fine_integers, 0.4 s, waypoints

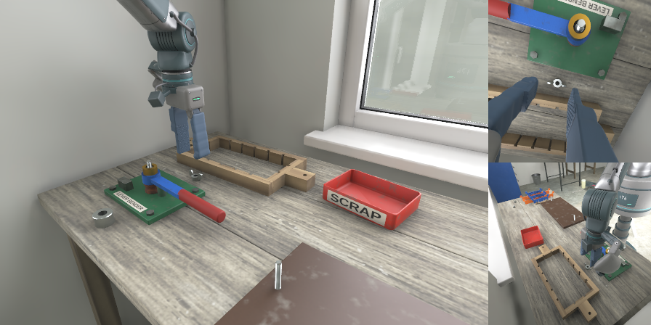R 774 107 76, 1 2 -100, 37 93 2, 53. Camera 226 -277 333, 84 36 -42, 38 -92 -3
77350,10654,7639,5846,30789,351,5350

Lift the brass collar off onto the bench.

75580,11009,10639,12151,28830,3057,5350
